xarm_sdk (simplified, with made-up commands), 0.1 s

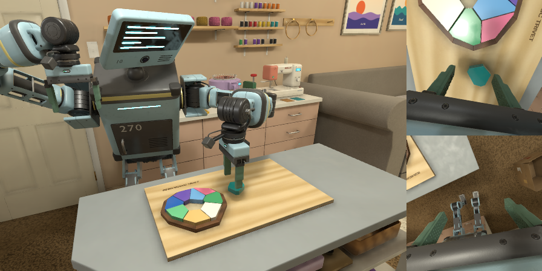R 389 -166 1141, 0 0 -100, 0 -100 0, 110. L 562 272 930, 0 0 -100, -100 -9 0, 71. Camera 1156 67 1302, -92 18 -35, 21 98 -3
right.set_servo_cartesian([389.0, -165.9, 1141.4, -180.0, 0.1, 0.0])
right.set_gripper_position(850)
left.set_servo_cartesian([562.4, 271.9, 929.7, -179.8, 0.0, -84.7])
left.set_gripper_position(548)

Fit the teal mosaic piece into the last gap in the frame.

right.set_servo_cartesian([389.0, -165.7, 1142.1, -180.0, 0.0, 0.0])
left.set_servo_cartesian([550.3, 286.6, 920.7, -179.8, 0.0, -93.2])
